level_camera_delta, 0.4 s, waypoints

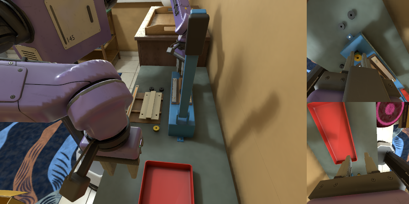R -80 339 159, 0 100 0, -99 0 13, 40. L 123 421 684, 0 100 0, 52 0 -86, 24. Base. Camera 524, -3 67 74, 100 4 0

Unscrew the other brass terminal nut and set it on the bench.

R500500500 L500495500500456499495 B500500500
